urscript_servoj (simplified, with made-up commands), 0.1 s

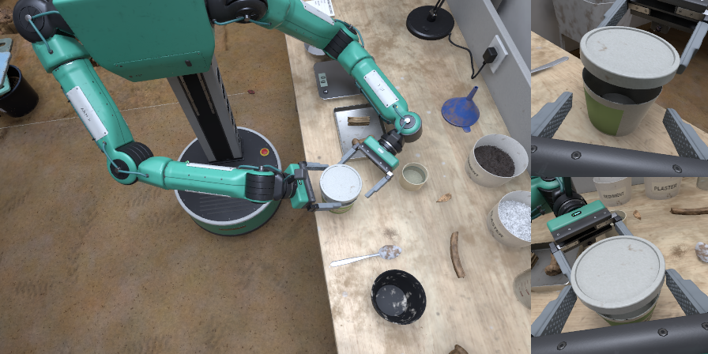R joints 49 -16 -73 65 -105 40 -39, 470 413 114, -9 88 -47, 99 10 1, 108. L joints -20 42 27 92 -66 77 -86, 439 491 69, 50 -79 -35, -85 -53 -1, 110. Torso joints 760. Camera 860 291 1010, -44 -5 -90, 9 99 -10
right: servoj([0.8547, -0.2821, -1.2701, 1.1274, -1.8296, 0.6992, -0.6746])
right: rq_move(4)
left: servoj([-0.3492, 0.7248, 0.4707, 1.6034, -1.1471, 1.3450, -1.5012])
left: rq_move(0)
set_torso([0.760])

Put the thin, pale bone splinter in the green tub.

right: servoj([0.8540, -0.2824, -1.2707, 1.1272, -1.8303, 0.6982, -0.6748])
right: rq_move(23)
left: servoj([-0.3573, 0.7304, 0.4833, 1.6091, -1.1402, 1.3503, -1.4955])
